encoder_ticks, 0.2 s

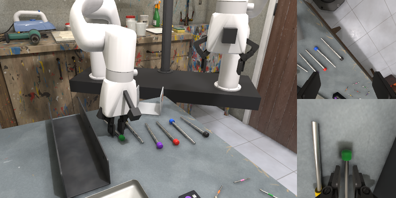R joints 5 40 30 97 -34 50 5, 590 -53 28, 9 -8 -99, 71 -69 12, 22. L joints 90 -23 -70 125 -24 65 -148, 479 236 197, 0 0 -100, 0 100 0, 89. Camera 1121 154 389, -88 -18 -43, -21 98 1
2100,2504,2389,3151,1662,2615,2104,22,3066,1786,1252,3473,1776,2788,361,89

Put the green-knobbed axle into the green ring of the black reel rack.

2105,2504,2386,3149,1659,2620,2108,0,3066,1786,1252,3473,1776,2788,361,89
